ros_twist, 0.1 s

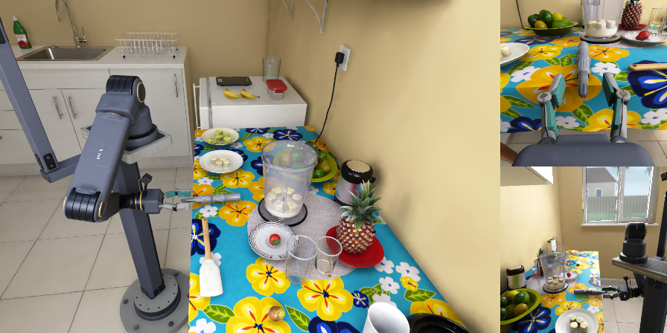R 230 66 17, 71 70 -5, 71 -71 1, 57. Camera 829 -411 640, -49 68 -55, 80 60 3

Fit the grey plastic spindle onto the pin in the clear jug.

twist: {linear: {x: 0.010, y: 0.010, z: 0.000}, angular: {x: 0.00, y: 0.00, z: 0.00}}
gripper: {position: 0.026}
